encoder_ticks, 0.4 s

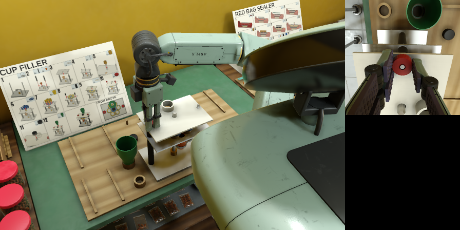R joints 47 117 -67 118 -55 96 160, 564 134 222, 0 -1 -100, 99 14 0, 25. Torso joints 617. Base. Camera -91 338 864, 68 -29 -67, -38 -93 2
2584,3384,1289,3390,1421,3137,3871,25,617,0,0,2048

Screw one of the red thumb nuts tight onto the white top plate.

2581,3379,1290,3389,1417,3142,3882,40,617,0,0,2048
